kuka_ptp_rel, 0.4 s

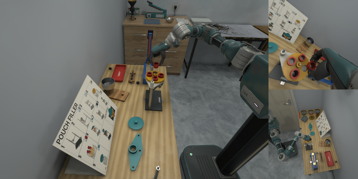R joints 98 79 -81 123 -111 84 -123, 480 -307 280, 0 -1 -100, 97 -25 1, 29, tips 15 25 125, 24 68 125, 6 69 125, -11 43 56, -22 42 51. Torso joints 632. Base. Camera 639 461 734, -2 -76 -65, -100 3 0

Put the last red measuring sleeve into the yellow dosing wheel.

PTP_REL {A1 -2.27, A2 0.78, A3 -1.14, A4 0.86, A5 -2.29, A6 -2.43, A7 1.10}
GRIP(13.8)
